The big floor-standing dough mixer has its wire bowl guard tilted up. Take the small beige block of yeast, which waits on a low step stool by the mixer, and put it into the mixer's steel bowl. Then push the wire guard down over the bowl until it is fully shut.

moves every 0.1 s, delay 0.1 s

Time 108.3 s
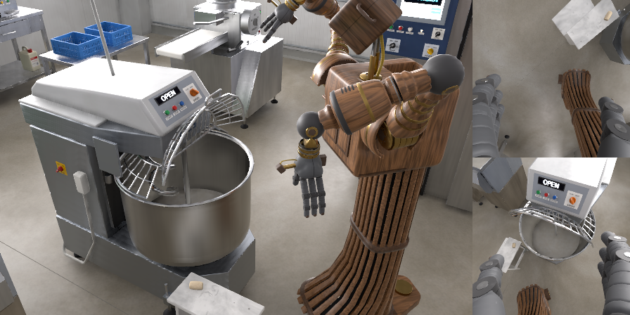C533 R526642710437577507509499600126t500425645i523574647m500574647r477574647e615643757 L544701507500600500476500597126t500576645i523426647m500426647r477426647e622607505

hold
Ri500503499r500503499
Ri500511495r500511495
Ri500517491r500517491
Ri500521487r500521487
Ri500517489r500517489
Ri500511492r500511492
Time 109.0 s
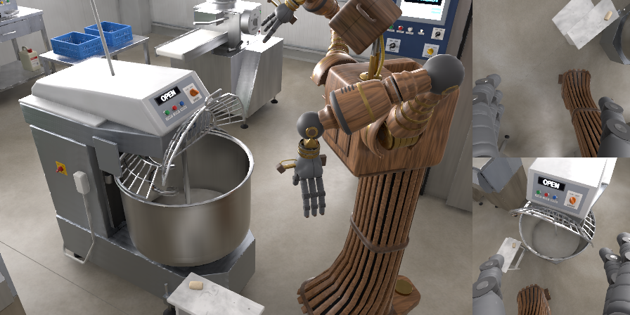C533 R526642710437577507509499600126t500425645i523592637m500574647r477592637e615643757 L544701507500600500476500597126t500576645i523426647m500426647r477426647e622607505

Ri500507494r500507494
hold
Rt500501500m500499500
R494505494496501498500t500509500m500491500
R484513485490503494500t500512500m500488500
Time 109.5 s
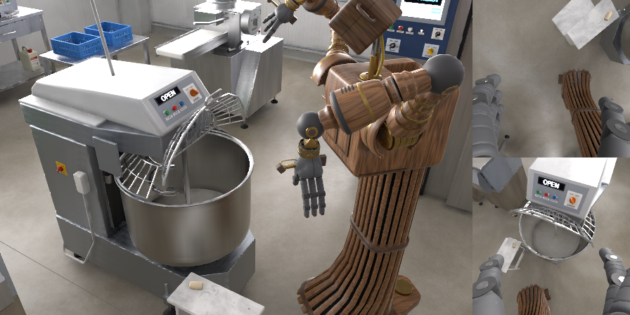C533 R526642709437577506509499600126t500425645i523602629m500573647r477602629e615643757 L544701507500600500476500597126t500576645i523426647m500426647r477426647e622607505

R477518479486504491500t500511500m500489500
R475520477485505491500t500509499m500490499
R476520478485506491500t500507499m500496499
R477520479485506491500t500506500m500496500
R479520479485506491500t500500501i500499501m500494501r500499501
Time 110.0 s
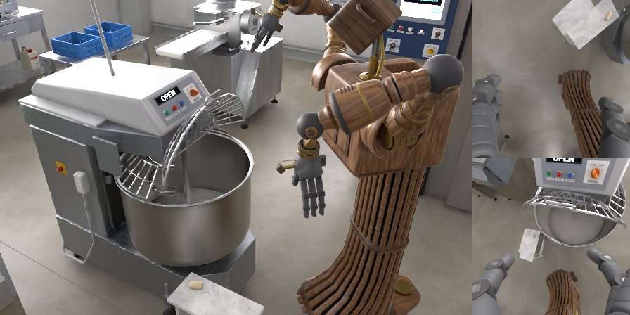C533 R514653697451586489520523595099t500440645i523602629m500557646r477602629e607635754 L543701507500600500476500597126t500576645i523426647m500426647r477426647e622607505

R479519480485506492500t500508502i500498502m500479501r500498502
R479520480485507492500t500502500i500501500m500500499r500501500
R479521480485507491500t500509500i500499502m500491500r500499502
R479521480485507492500t500499498i500501499m500510499r500501499
R480521481485507492500t500498499
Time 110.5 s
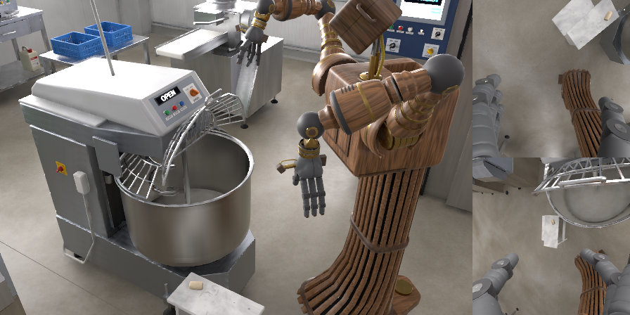C533 R502665686463588470538544581083t500446646i523602630m500547647r477602630e594629751 L544701507500600500476500597126t500576645i523426647m500426647r477426647e622607505

R481522481485507492500i500502498r500502498
R482523482485507492500i500503498r500503498
R482523483485507492500m500502500
R482524483485507492500
R484525484485507492500
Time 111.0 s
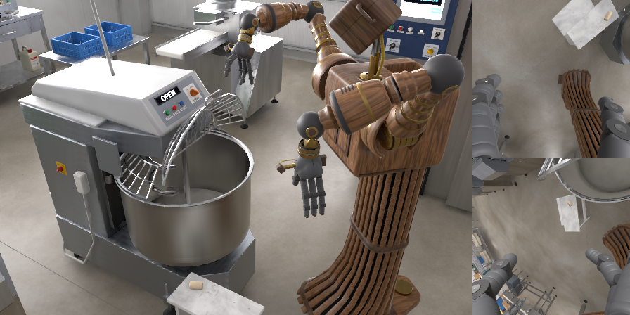C533 R491678675471581449556557559094t500443645i523602630m500555647r477602630e581631751 L544701507500600500476500597126t500576645i523426647m500426647r477426647e622607505

R486526484485507493500
R487526485485508493500
R488526487485508493500
R490526488485508493500
R491526488485508493500
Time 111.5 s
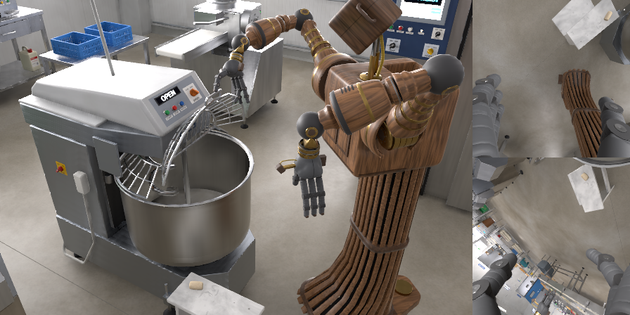C533 R483693667473567431572562532094t500443645i523602629m500555647r477602629e571640753 L544701507500600500476500597126t500576645i523426647m500426647r477426647e622607505

R492526489485508493500
R493526491486509493500
R495525492486509494500
R496524494486510494500
R496523495486510494500
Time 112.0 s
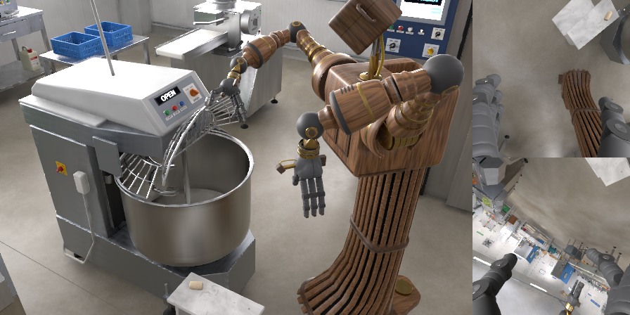C533 R479707661468549419582557502094t500443645i523602629m500555647r477602629e565655757 L543701507500600500476500597126t500576645i523426647m500426647r477426647e622607505

R497522496486511494500
R497521497487511494500e502527506
R498519498488511494500e501519503
R499516500491510494500e500515502
R499510500494507496500e501509501
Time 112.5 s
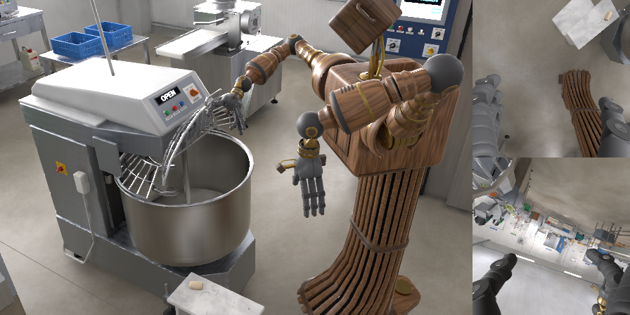C533 R477719659455533417586543471094t500443645i523602629m500555647r477602629e565671760 L543701507500600500476500597126t500576645i523426647m500426647r477426647e622607505

R499506500496504498500e501504500
R500505500497503498500e502504501
R500505501497504498500e502505501
R501505501497504499500e500502500
R500505500497504499500e498497499
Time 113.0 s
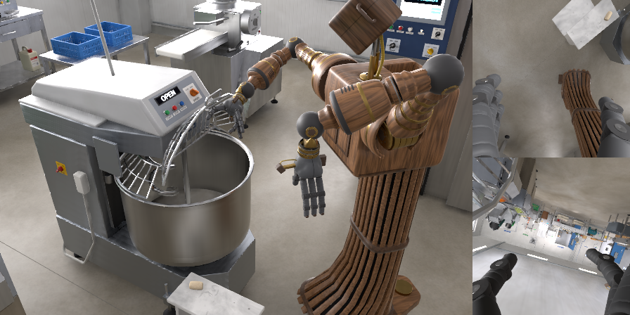C533 R476722660449528418584536460094t500443645i523602629m500555647r477602629e566675760 L544701507500600500476500597126t500576645i523426647m500426647r477426647e622607505

R500505500497504498500e497496499
R500505501496504497500e498498499
R500505501496504497500e497496499
R500506501497504498500e495493497
R499505501496505498500e493491497
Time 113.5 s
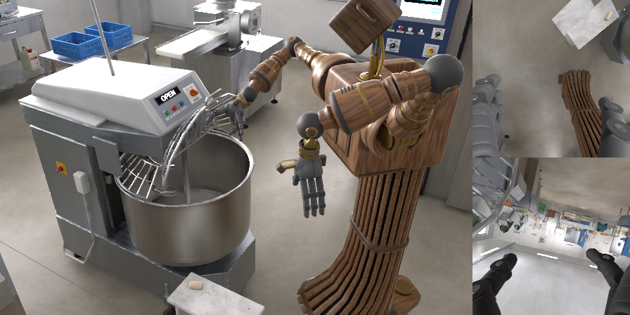C533 R476726660444525421582530452094t500443645i523602629m500555647r477602629e565673760 L544701507500600500476500597126t500576645i523426647m500426647r477426647e622607505

R499505502496505498500e493491496
R500508502495507496500e492492496
R500510503493509495500e489490494
R500510504494509495500e489490493
R499505503497505497500e493494496
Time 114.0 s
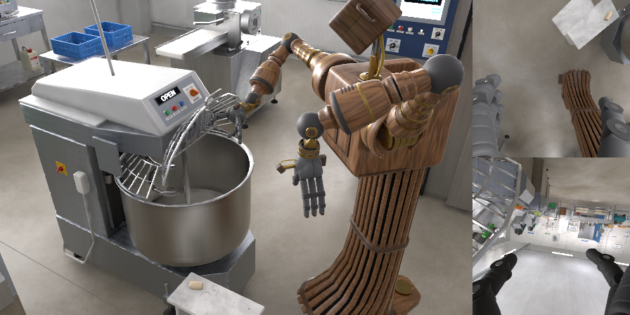C533 R476730662436521426577519439094t500443645i523602629m500555647r477602629e560668757 L544701507500600500476500597126t500576645i523426647m500426647r477426647e622607505

R500501501e498498499
Re500501500
hold
hold
R504508505495504496500
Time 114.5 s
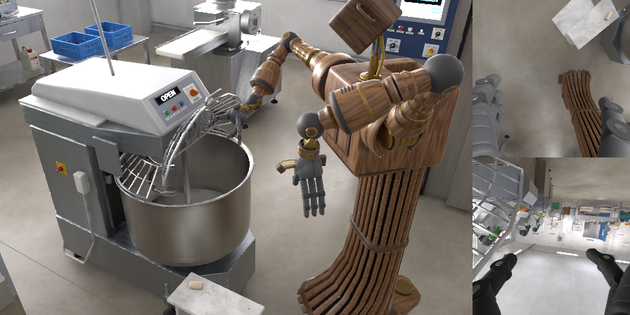C533 R476731662434521428575517436094t500443645i523602629m500555647r477602629e558667756 L544701507500600500476500597126t500576645i523426647m500426647r477426647e622607505

R507517510491508492500
R509521513490508490500e518528510
R509521513490508490500e517525508
R509521512490508490500e505510502
R509523511490507489500e491495496
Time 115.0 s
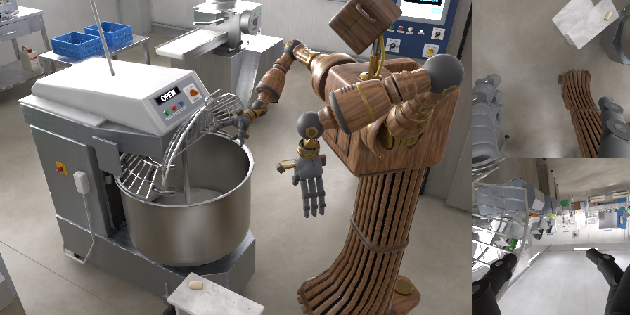C533 R480741668428520434566493426094t500443645i523602629m500555647r477602629e565677760 L544701507500600500476500597126t500576645i523426647m500426647r477426647e622607505

R508524511490507489500e479486491
R507522510491506490500
R504514506495503494500
hold
hold
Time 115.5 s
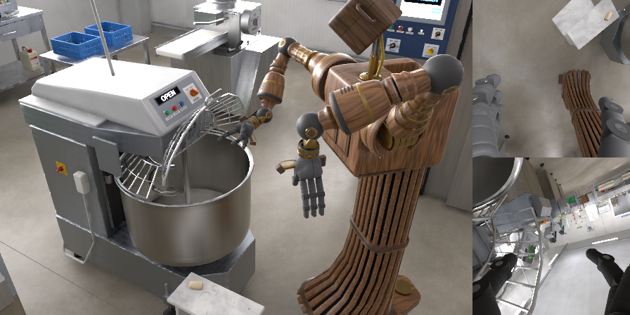C533 R483751673425522438556472422094t500443645i523602629m500555647r477602629e557673756 L543701507500600500476500597126t500576645i523426647m500426647r477426647e622607505

hold
hold
hold
R507506506496504497500
R514513513492508494500
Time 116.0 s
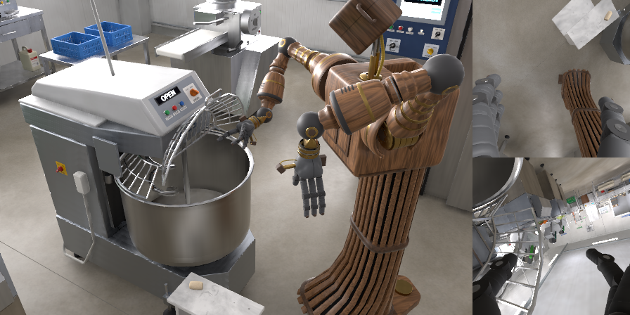C533 R483751673425522438556472422094t500443645i523602629m500555647r477602629e557673756 L543701507500600500476500597126t500576645i523426647m500426647r477426647e622607505

R517515515491509493500
R517516515491509493500e538530513
R516517514491508492500e538529510
R516518512491508492500e531522506
R515519512492508492500e530521504
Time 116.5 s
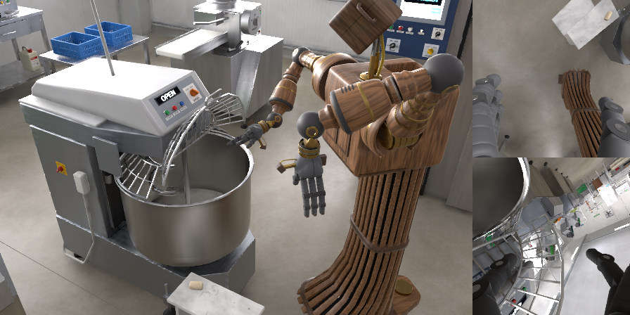C533 R492760681418523448537451421094t500443645i523602629m500555647r477602629e575687763 L544701507500600500476500597126t500576645i523426647m500426647r477426647e622607505

R513518511492506493500
R508510507495503496500
hold
R500500500
hold
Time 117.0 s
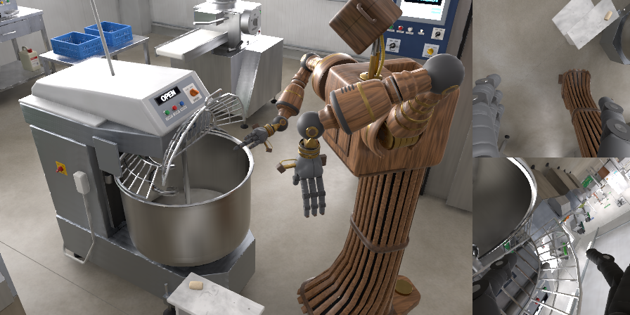C533 R497767685416525452527441424094t500443645i523602629m500555647r477602629e586695763 L544701507500600500476500597126t500576645i523426647m500426647r477426647e622607505

hold
hold
R507511505495503495500
R512522510491506489500
R509525508489504487500
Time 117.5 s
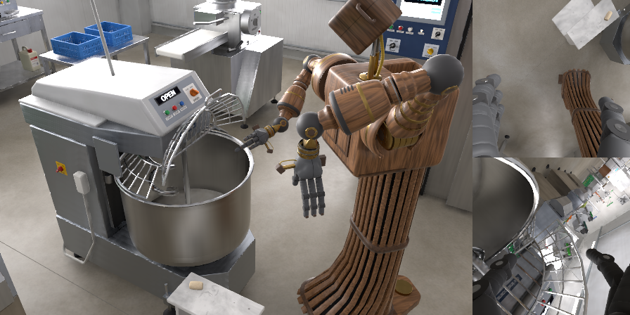C533 R499770686416527453520436426094t500443645i523602629m500555647r477602629e589697763 L543701507500600500476500597126t500576645i523426647m500426647r477426647e622607505

R502524502490501486500 L501499500
R494520497492498485500
R489517493493496485500
R485513492494497485500
R484509492496497485500
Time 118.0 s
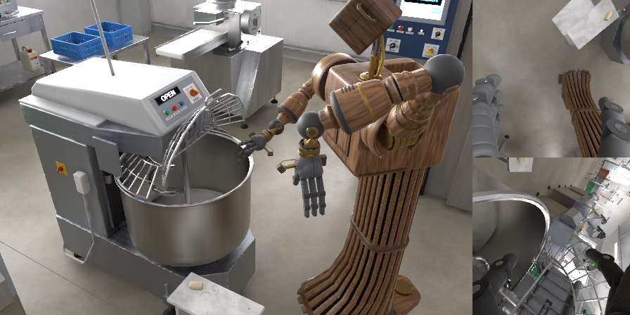C533 R497782686426540447501421439094t500443645i523602629m500555647r477602629e599711759 L544701507500600500476500597126t500576645i523426647m500426647r477426647e622607505

R483506491497498486500
R482505491498500486500
R482503490498501486500
R482500487498503486500
R482497482498504486500
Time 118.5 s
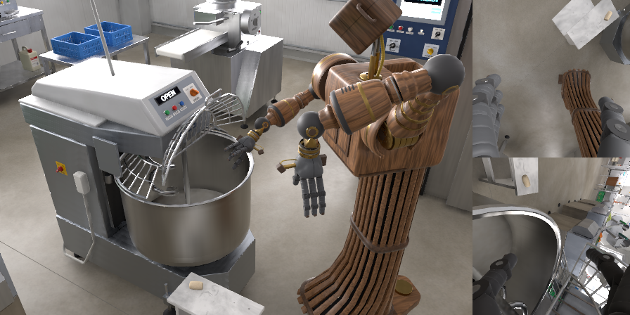C533 R487785680439555443480420444094t500443645i523602629m500555647r477602629e596725752 L544701507500600500476500597126t500576645i523426647m500426647r477426647e622607505

R481495479497505487500
R480493476496507487500
R479491473496508487500
R478489470496509487500
R478488468496510486500
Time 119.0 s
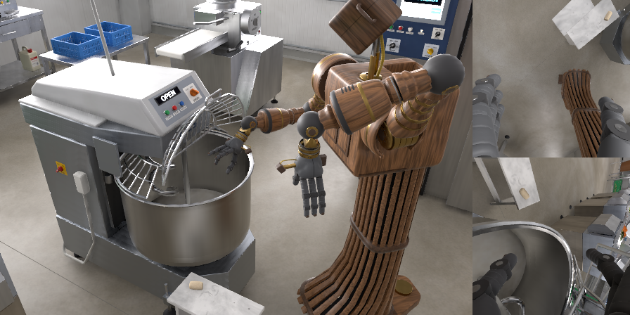C533 R476782667447565446453424454094t500443645i523602629m500555647r477602629e587746734 L544701507500600500476500597126t500576645i523426647m500426647r477426647e622607505

R478486467496510486500
R478485467496510486500
R479484466497510486500
R479484464497510486500
R480483463497510486500
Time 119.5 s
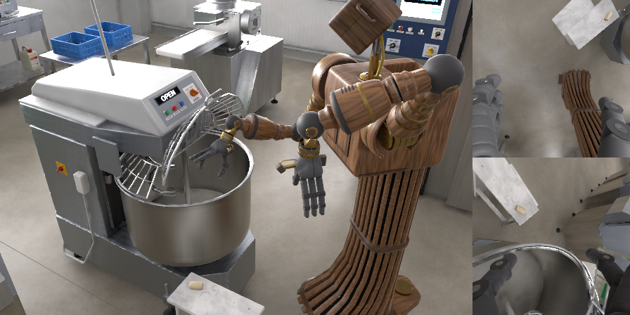C533 R463774648456574450427438472094t500443645i523602629m500555647r477602629e569759705 L544701507500600500476500597126t500576645i523426647m500426647r477426647e622607505

R480481463497510486500
R481480463497510485500
R482480463498510485500
R483480463499510486500
R485479462500510486500
